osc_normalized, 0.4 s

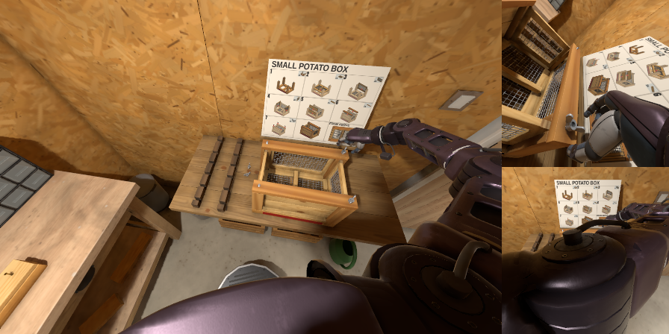R 497 -489 242, 21 -7 -97, 71 69 11, 33, tips 13 8 104, 13 70 105, 5 37 62, -8 34 54, -18 33 49. Base. Head -11 54. Camera 122 -19 752, 57 -11 -81, -20 -98 0

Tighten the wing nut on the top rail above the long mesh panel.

[-0.065, 0.046, 0.000, 0.094, 0.316, 0.037, 0.18, 0.000, 0.000, 0.000, 0.000, 0.000, 0.000, 0.000, 0.000, 0.000, 0.000, 0.000, 0.007, 0.000, 0.000, 0.000, 0.000, 0.000, 0.000, 0.000, 0.000]
